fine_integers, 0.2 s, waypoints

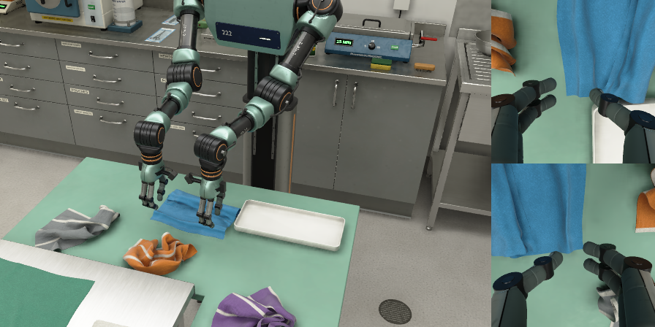R 595 -97 916, 1 0 -100, 100 -2 1, 24, tips 0 -21 145, 12 20 146, -12 20 146. L 594 97 917, 0 0 -100, -100 2 0, 40, tips 0 29 145, 12 -28 146, -12 -28 146. Base. Camera 1650 654 1884, -77 -33 -55, -40 92 1
59528,-9690,91638,22371,21942,38,2427,0,-2120,14546,1151,2001,14646,-1152,2034,14648,59448,9709,91742,-21952,22425,-35,3992,0,2882,14543,1151,-2794,14614,-1152,-2847,14640,0,0,0

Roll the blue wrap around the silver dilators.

59919,-9572,91405,22381,21955,-23,2457,0,-2162,14530,1151,2072,14647,-1151,2023,14654,59849,9892,91499,-21984,22448,-1,4007,0,2908,14587,1151,-2769,14613,-1152,-2927,14630,49,29,2
